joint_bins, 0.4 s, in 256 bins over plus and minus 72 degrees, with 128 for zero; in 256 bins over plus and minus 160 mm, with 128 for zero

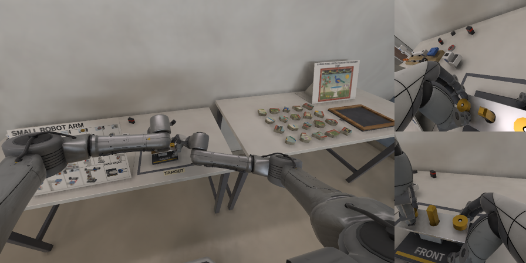R joints 44 32 -64 94 20 -43 92, 687 12 31, 3 58 -81, 100 0 4, 63, tips 12 13 134, 25 92 136, 7 92 135, -11 43 70. L joints 72 33 -86 96 48 -98 130, 683 110 75, 0 0 -100, -65 -76 0, 21, tips 15 -28 134, 26 -66 136, 7 -65 136, -11 -44 71. Torso joints 670. Base. Camera 137 -17 637, 74 -15 -66, -20 -98 0

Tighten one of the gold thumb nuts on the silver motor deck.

128 128 128 128 128 128 128 165 128 128 128 128 128 128 128 128 128 128 128 128 129 150 116 143 108 186 69 6 129 115 124 127 135 125 127 134 125 128 128 125 129 128 128 128
